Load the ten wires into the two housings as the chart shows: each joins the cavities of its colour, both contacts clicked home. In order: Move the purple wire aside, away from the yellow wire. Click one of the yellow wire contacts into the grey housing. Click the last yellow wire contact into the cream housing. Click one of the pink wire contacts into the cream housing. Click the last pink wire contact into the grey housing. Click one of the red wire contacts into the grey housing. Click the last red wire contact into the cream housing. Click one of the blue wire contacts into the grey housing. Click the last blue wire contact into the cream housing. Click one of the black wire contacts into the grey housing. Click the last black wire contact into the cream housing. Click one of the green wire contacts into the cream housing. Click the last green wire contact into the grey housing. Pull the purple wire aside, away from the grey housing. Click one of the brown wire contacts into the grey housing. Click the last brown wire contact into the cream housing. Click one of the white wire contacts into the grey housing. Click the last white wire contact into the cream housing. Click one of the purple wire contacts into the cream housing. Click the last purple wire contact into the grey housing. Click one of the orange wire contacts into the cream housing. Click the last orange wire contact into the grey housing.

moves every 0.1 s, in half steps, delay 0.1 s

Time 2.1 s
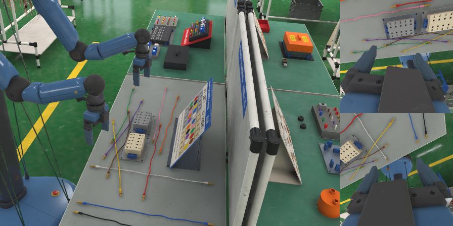C534 R442730543500600500457500410094e366691560 L477733662500600500456500410094e401700666

hold
B502502505
B506508518
B512516535
B517524549
B521529559
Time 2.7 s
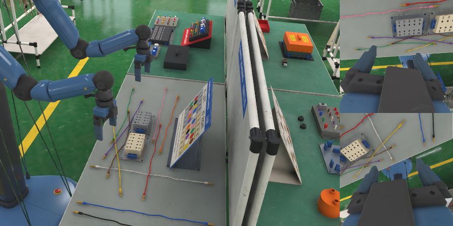C534 R455730558501600501466501406094e380691568 L479732679501600501465501406094e404700678

B522531565
B521530564
B518527557
B515522546
B510514531
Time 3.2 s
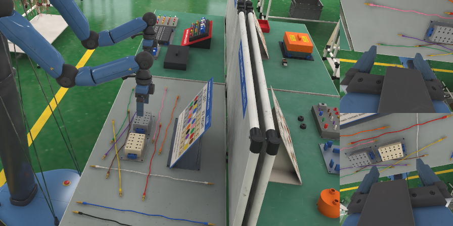C534 R486730605500600500488499401094e407691594 L481734729500600499488499401094e407700706

B505505515
hold
hold
hold
L500500502
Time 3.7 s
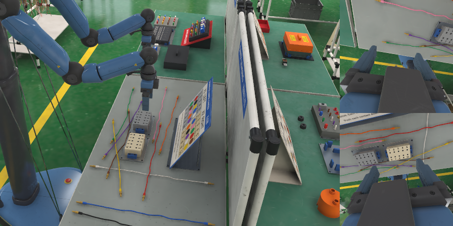C534 R487730606500600500490500401094e410691597 L480733729500600500489500401094e407700709

hold
hold
hold
hold
hold
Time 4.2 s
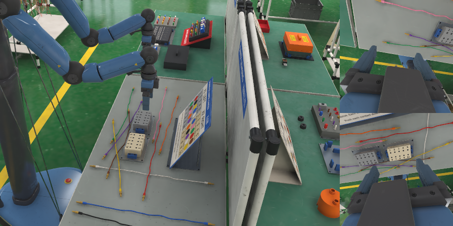C534 R487730607500600500490500401094e410691597 L480733730500600500489500401094e407700709

R498502498 L498500498
R500508500e500510500 L500508500e500510500
R500520502e500522500 L500522502e500522500
R500530502e500532500 L500532502e500534500
R500540500e500538500 L500540500e500538500
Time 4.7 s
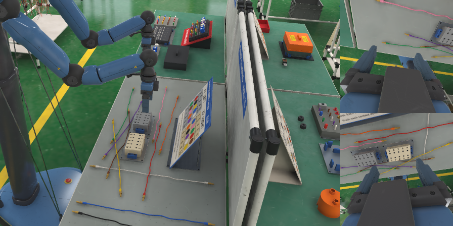C534 R487735606500600500490500401094e410695597 L480737730500600500489500401094e407704709

R500550500e498542500 L500548500e498542500
R500548500e498542500 L500548498e498542500
R500544500e500542500 L498544500e498542500
R500540500e500542500 L498540500e500542500
R500540500e500542500 L500540502e500542500
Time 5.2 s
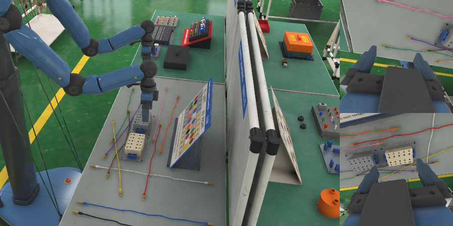C534 R487748606500600500490500401094e410707597 L480750730500600500489500401094e406716709

R500540500e500542500 L500542500e500542500
R500542500e500542500 L500542500e500542500
R500542500e500542500 L500540500e500542500
R498540500e500542500 L500540500e500542500
R498540500e500542500 L500540500e500542500
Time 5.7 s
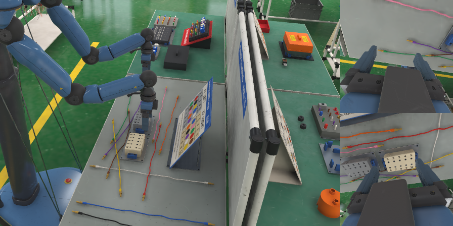C534 R487760606500600500490500401094e410719597 L480762730500600500489500401094e406727709

R500538500e500540500 L498538500e500542500
R500540500e500540500 L498540500e500540500
R500538500e500540500 L500538500e500540500
R500538500e500540500 L500538500e500540500
R500538500e500540500 L500538500e500540500
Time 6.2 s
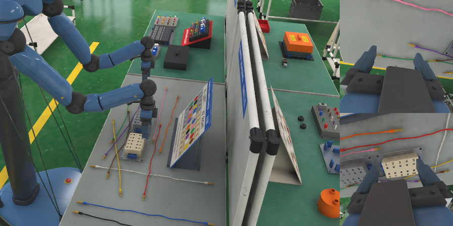C534 R487771606500600500490500401094e410730597 L480773730500600500489500401094e407739709

R500538500e500540500 L500538500e500540500
R498530500e502540500 L500530500e502540500
R500518500e502530500 L500520500e502530500
R500508500
hold
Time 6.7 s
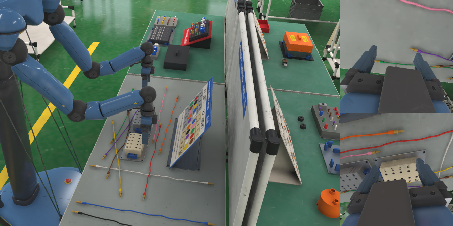C534 R487777606500600500490500401094e410738597 L480780730500600500489500401094e407747709

L498500500
hold
hold
L500500500500500490460
L500500500500504484460
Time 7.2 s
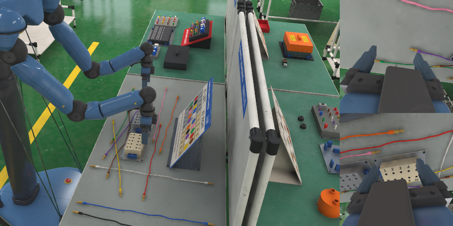C534 R487777606500600500490500401094e410738597 L480780730503600500489500401094e405748709

L498498498503516486460
L497496495512526494500
L497498493516530502460
L502498492517530506460
L502498490519530506460
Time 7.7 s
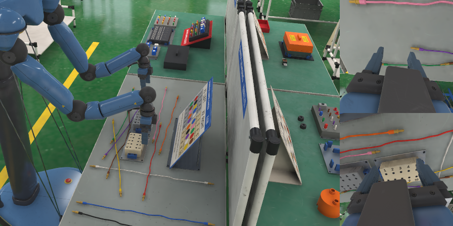C534 R487777606500600500490500401094e410738597 L480779729508599509467511406047e402749706

L499496487520530504469
L497494487521530505500
L497490487521530505500
L495486485520530504500
L494486482520530504500
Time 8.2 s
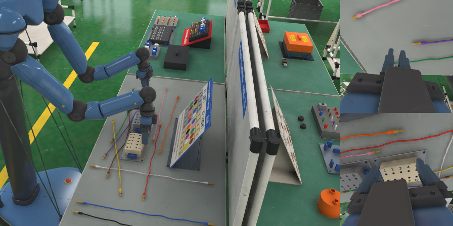C534 R487777606500600500490500401094e410738597 L479777725508596525441525423016e401750701

L494484482521530505500
L494484482521530507500
L494482482521528509500
L494484482521528509500
L494486482520530511500
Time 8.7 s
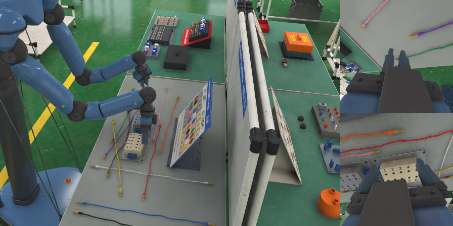C534 R487777606500600500490500401094e410738597 L478773720512590541421534449016e398752697

L494488482520528513500
L496490483520528513500
L496492483520528513500
L494494482519526515500
L494496480518526518500
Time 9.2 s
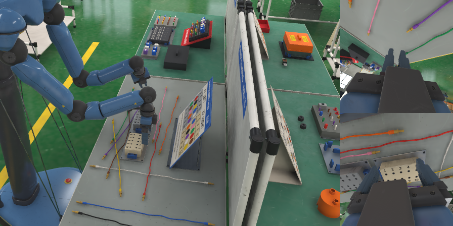C534 R487777606500600500490500401094e410738597 L476770715513583554407529478016e395752693

L494502480518524520500
L494506482518524520500
L495514485518524520500
L495522487516526520500
L494534490514526520500
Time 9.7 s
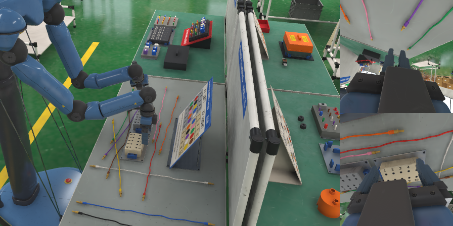C534 R487778606500600500490500401094e410738597 L475773711512575565401511505016e394753690

L497544493515526518500
L499552496511520513500
L498554500507514506500
L500534500503508503500
L500510500
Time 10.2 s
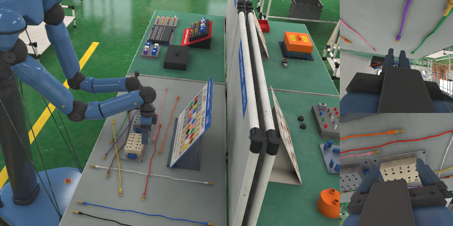C534 R487778606500600500490500401094e410738597 L475785710515570569402500522016e389754690

hold
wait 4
L500498502
hold
hold
hold
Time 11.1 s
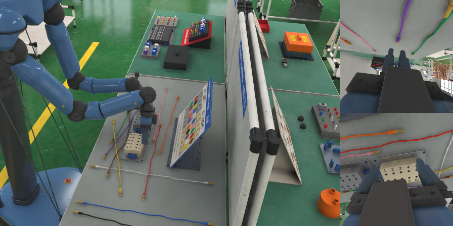C534 R487778606500600500490500401094e410738597 L475785710516571569402500522016e389754691

L503522507
L504542511
L502540509
L502528502
L500518500
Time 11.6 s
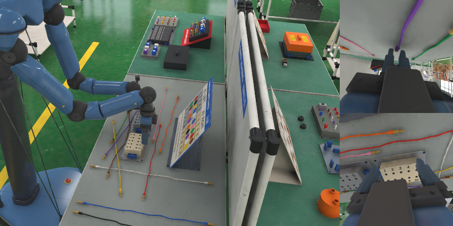C534 R487778606500600500490500401094e410738597 L475793712515571569402500522016e389754691

L500510500
L500506500
hold
hold
L500506500498500500484
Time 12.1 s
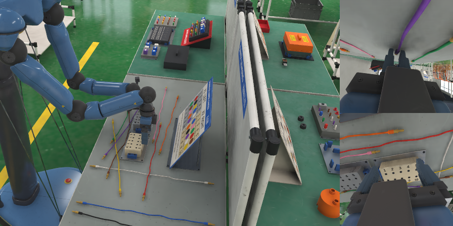C534 R487777606500600500490500401094e410738597 L475794712516570569402500522016e389754691

hold
hold
hold
hold
hold
hold
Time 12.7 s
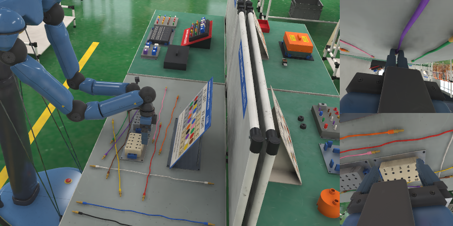C534 R487777606500600500490500401094e410738597 L475794712516570569402500522009e389754691

hold
hold
hold
L503498515
L505490532
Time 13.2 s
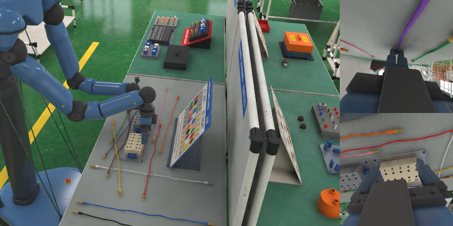C534 R487777606500600500490500401094e410738597 L475794713516571569402500522008e388754691

L508484549
L507482561
L506484567502498500500
L506490567
L509494568
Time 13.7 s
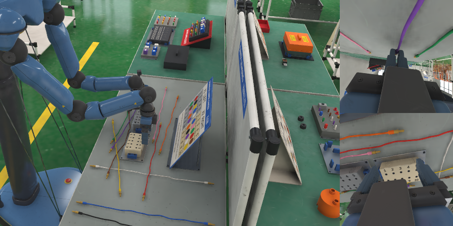C534 R487777606500600500490500401094e410738597 L477790729515571569402500521008e389754695

L509496568500498500500
L507498569
L507500569
L508502567
L508502567500498498500
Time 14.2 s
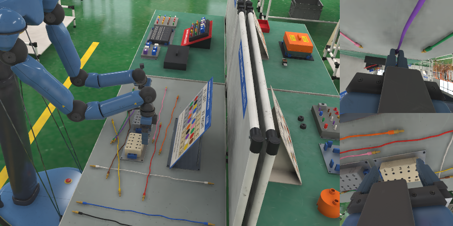C534 R487777606500600500490500401094e410738597 L479790748514571569402500520008e392754700

L506506565
L505510559
L505514544
L504514530500498500510
L501508513500498500507
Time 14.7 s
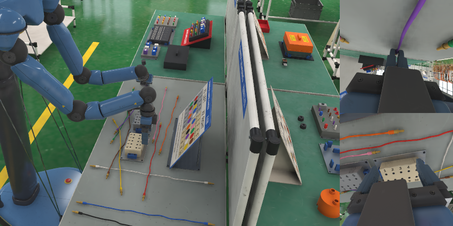C534 R487778606500600500490500401094e410738597 L481794762513571569402500519008e395752704

hold
hold
hold
hold
L500496500
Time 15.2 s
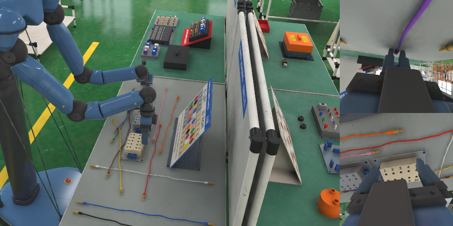C534 R487778606500600500490500401094e410738597 L481794763513571570402500518015e395752704

L497480493
L497464487
L496456483
L498458483
L498474489
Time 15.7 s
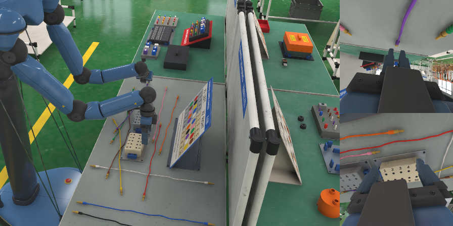C534 R487777606500600500490500401094e410738597 L480785759513571569402500519015e394753703

hold
hold
L500500502
R498498500500502500460
R493498505504508499460
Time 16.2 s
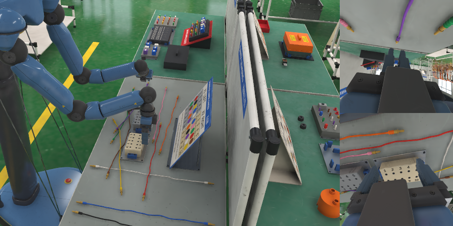C534 R487777606500600500489500401094e410738597 L480784759513571569402500518015e395753703

R486496509511516498460
R481494512515524497460
R478494516517528496460
R478494518519530496460
R478494518521532499462
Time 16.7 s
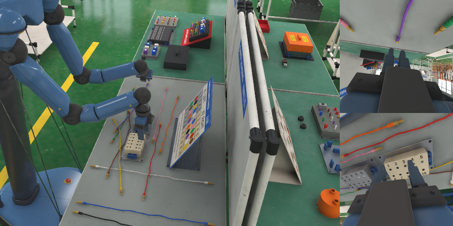C534 R482776610504599514467514407040e404743595 L480784759513571570402500518015e395753703

R476494515520532502500
R476496515520530504500
R476496517521528507500
R475496519521530509500
R476498517520530511500
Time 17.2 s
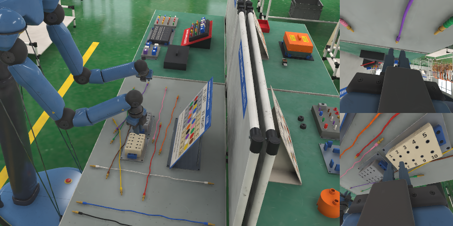C534 R475775615506595531441528424016e397747592 L480784759513571570402500518015e395753703

R476498517518528512500
R474498517517528514500
R474500517517528516500
R472502516516528518500
R472502516515528518500
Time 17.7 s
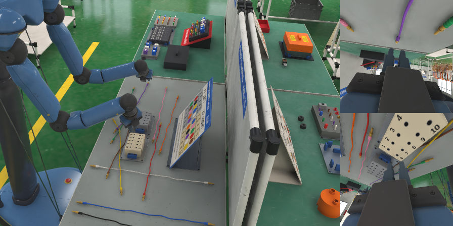C534 R468775619504590544419529449016e391750591 L480784759513571570402500518015e395753703

R472504516514528520500
R472504516514528520500
R470506516515530518500
R472506516515530516500
R473510519515530514500
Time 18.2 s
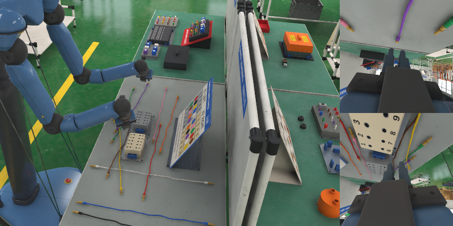C534 R460776624503583555404518477016e383753590 L480784759513571570402500518015e395753703

R473514519514532509500
R474516517514532509500
R474516517517532508500
R474518517517532508500
R474518517517532508500
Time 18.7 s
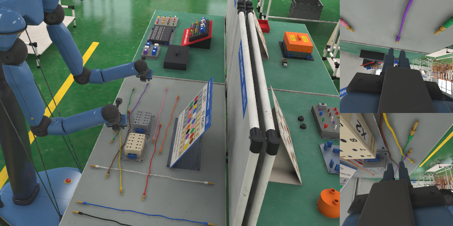C534 R453781628514575564401510509016e367756590 L480784759513571570402500518015e395753703

R474518517515532507500
R476518517514530509500
R478516516513524507500
R483512511509518504500
R491506504505512503500
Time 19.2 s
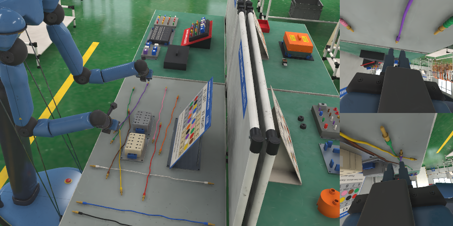C534 R447785633526569568406501535016e353757590 L480784759513571570402500518015e395753703

hold
R500500500
hold
R499502504
R500506520
R500514539
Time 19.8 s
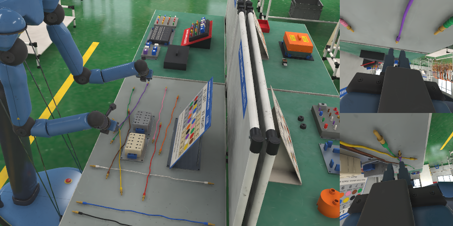C534 R447786634527568568407500537016e352757590 L480784759513571570402500518015e395753703

R501522543
R500528535
R500528518500502500500
R499524506
R498518500
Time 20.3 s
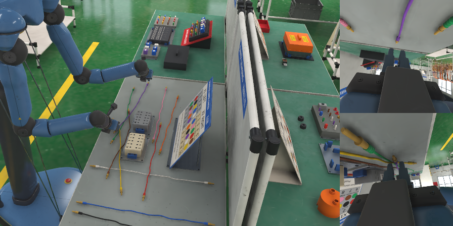C534 R447793642527568568407500537016e352757589 L480784759513571569402500518015e395753703

R498510500
R498510500500500500484
hold
hold
hold
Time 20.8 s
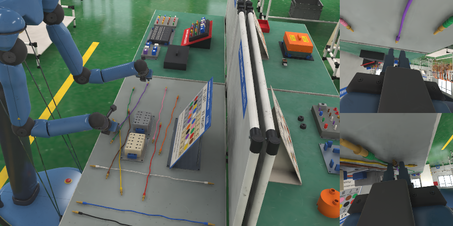C534 R447793642528567568407501537016e351757589 L480784759513571570402500518015e395753703

hold
hold
hold
hold
hold
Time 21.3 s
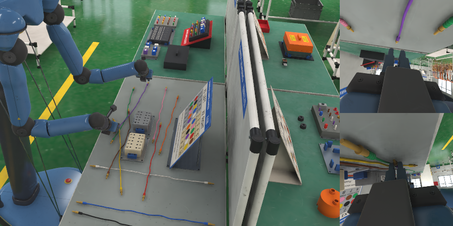C534 R447793642529567568407501537009e351757589 L480784759513571570402500518015e395753703

hold
hold
hold
hold
hold
hold
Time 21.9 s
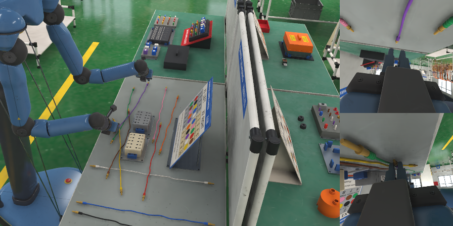C534 R447793642529567568407501538009e351757589 L480784759513571570402500518015e395753703

hold
R496498501
R496488501
R502480500500496502500
R511476498500492500500
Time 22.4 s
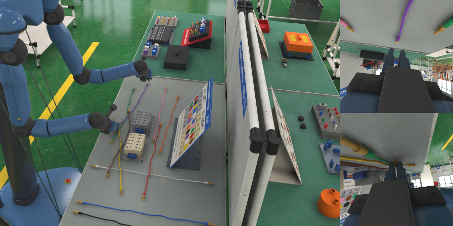C534 R446792642527568568407500537008e352757589 L480784759513571570402500518015e395753703

R523480497500484500500
R534488495500476500500
R538500494500472500500
R536508494500472500500
R526516495500480500500
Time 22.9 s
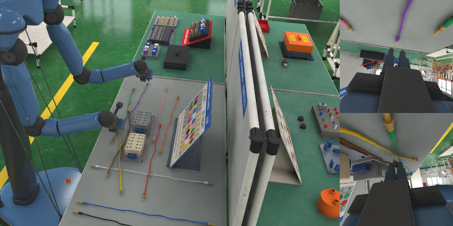C534 R454789641514568572402500518008e369756591 L480784759513571570402500518015e395753703

R513520499500490500500
R504520499498496500500
R500516500498500500510
R500510500500500500506
R500504500
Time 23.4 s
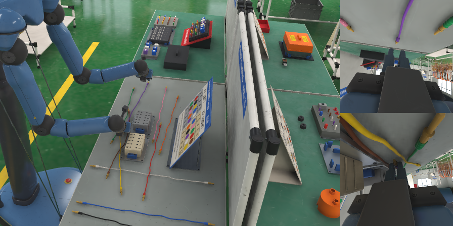C534 R457794641508568573401500511008e373755591 L480784759513571570402500518015e395753703

hold
hold
hold
hold
hold
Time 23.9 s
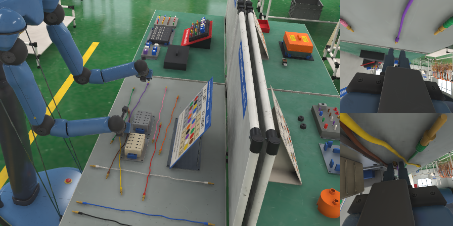C534 R457794641508568573401500511014e373756591 L480784759513571570402500518015e395753703

R500498500
R500484500
R500466500
R500460500
R500462502
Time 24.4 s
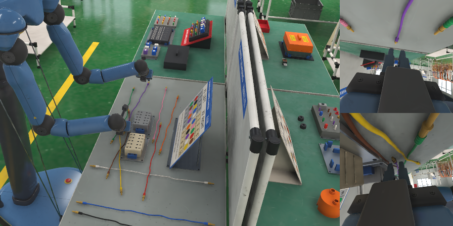C534 R457789641508568573401500511014e373755591 L480784759513571570402500518015e395753703

R500476502
hold
hold
hold
R492492508498492500500
R483482521496482499500
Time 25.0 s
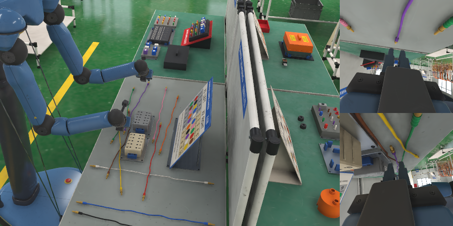C534 R457785641507568573400500510014e374755592 L480784759513571570402500518015e395753703

R475476531492474498500
R467474540492468500500
R459470548492464500500
R456472552492464498500
R461492547492466498500
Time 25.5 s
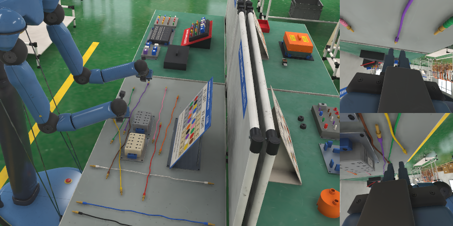C534 R448778651488573567402501482014e379754596 L480784759513571570402500518015e395753703

R467516538492468500500
R481536522496478501500
R497546505498490500500
R500532498498496500500
R500510498
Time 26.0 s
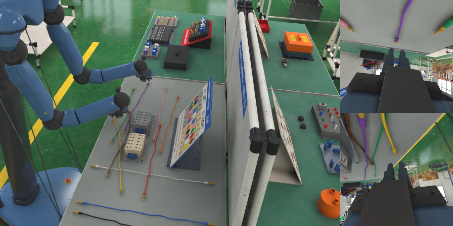C534 R443785658476577559407500462014e382753599 L480784759513571569402500518015e395753703

hold
hold
R496518509
R493538515
R493538511
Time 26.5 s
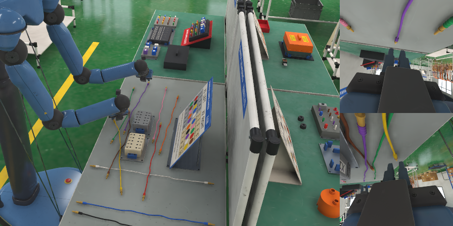C534 R442790660475577559408500462014e381753599 L480784759513571570402500518015e395753703

R497526503
R500518500
R500512500
R500506500
R500504500500500500486
